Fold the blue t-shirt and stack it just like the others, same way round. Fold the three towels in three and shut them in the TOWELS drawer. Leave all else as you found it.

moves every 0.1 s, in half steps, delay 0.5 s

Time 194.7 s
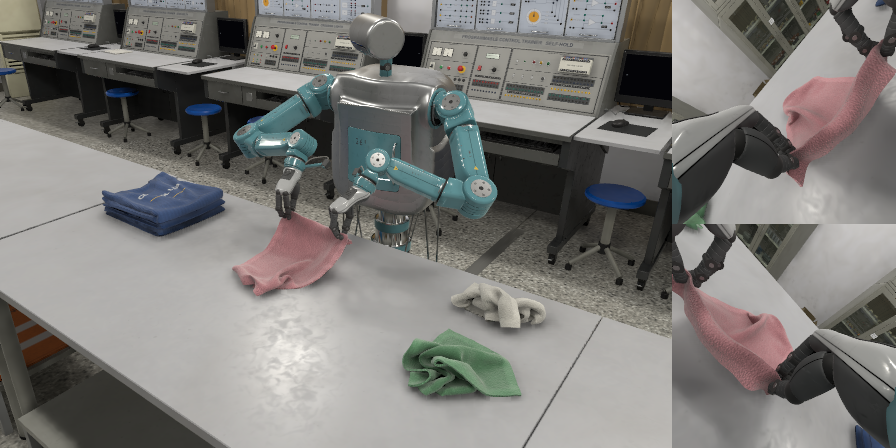C525 R460663635496600491456490411001t517533625i521549625m505548624e424634714 L501663604493600493576510564000t516465625i522450626m508450625e590642605

R504412508495498502500e496452480 L504410508497496503500e475430474
R509424511e498456482 L508422513e490422475
R511432517497500501500e494444492 L511432518497498501500e499420478
R511442518497500501500e491436501 L512444519497498503500e503428484
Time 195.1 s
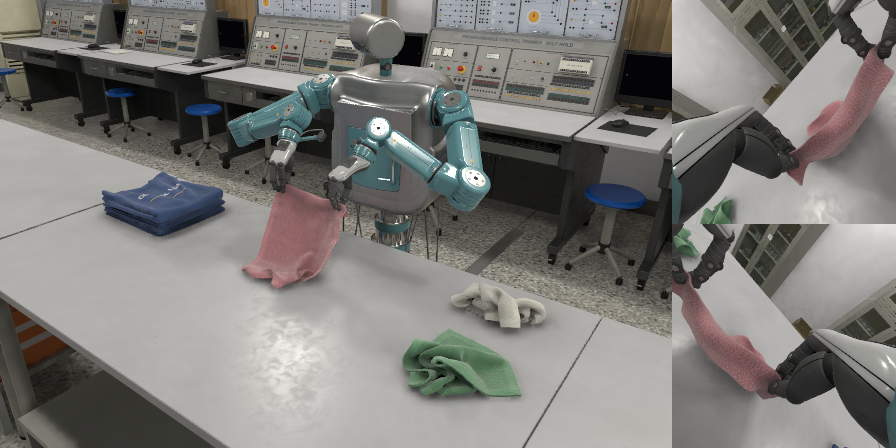C525 R459640633494599486460485409001t517533625i521549625m505548624e422622709 L500640604489599490574515566000t516465625i522450626m508450625e582632600

R511454518497500501500e492440506 L511454518e506440489
R512464515e493448508 L510462514e507448492
R511470512498500499500e495452509 L508468513500500500500e508452494
R508474513e497460509 L508476513499500502500e510460497
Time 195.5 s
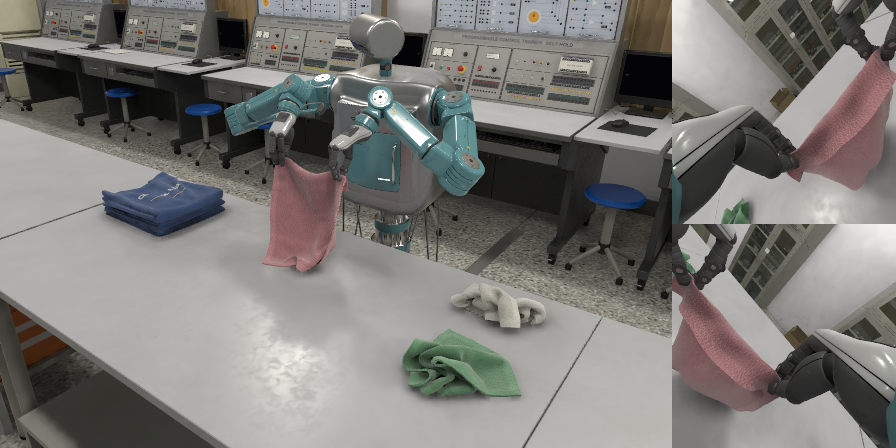C525 R460622635493598484462482409001t517533625i521549625m505548624e421612705 L501623606488598488572517567000t516465625i522450626m508450625e578617595

R506478513e497468508 L509480511e509468499
R507484511e500472506 L507484509e506474500
R507486509499500502500e500476506 L507486509e506476500
R507488509e501482504 L506488508e506478500
